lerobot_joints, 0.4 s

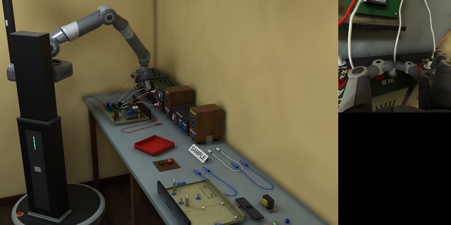R joints 48 60 13 85 6 31 -108, 633 -348 922, 32 13 -94, 64 70 32, 0, tips 0 -14 158, 30 106 170, 0 9 160, -30 107 170. Torso joints 923. Base. Camera -2004 -1590 1860, 87 35 -36, 37 -93 0
{"j1.pos": 47.7, "j2.pos": 59.8, "j3.pos": 13.5, "j4.pos": 84.9, "j5.pos": 6.1, "j6.pos": 31.5, "j7.pos": -107.8, "grip.pos": 0, "thumb_x.pos": 0.0, "thumb_y.pos": -13.9, "thumb_z.pos": 158.2, "index_x.pos": 30.3, "index_y.pos": 106.5, "index_z.pos": 170.0, "middle_x.pos": 0.0, "middle_y.pos": 8.9, "middle_z.pos": 160.0, "ring_x.pos": -30.3, "ring_y.pos": 106.9, "ring_z.pos": 170.0, "t1.pos": 922.6, "forward.pos": 0.0, "left.pos": 0.0, "turn_left.pos": 0.0}

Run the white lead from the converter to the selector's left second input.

{"j1.pos": 48.4, "j2.pos": 58.9, "j3.pos": 13.8, "j4.pos": 86.0, "j5.pos": 6.0, "j6.pos": 31.6, "j7.pos": -108.3, "grip.pos": 10, "thumb_x.pos": 0.0, "thumb_y.pos": -19.4, "thumb_z.pos": 158.1, "index_x.pos": 30.3, "index_y.pos": 124.8, "index_z.pos": 157.2, "middle_x.pos": 0.0, "middle_y.pos": 17.8, "middle_z.pos": 159.6, "ring_x.pos": -30.3, "ring_y.pos": 124.4, "ring_z.pos": 156.8, "t1.pos": 922.6, "forward.pos": 0.3, "left.pos": 0.0, "turn_left.pos": 0.0}
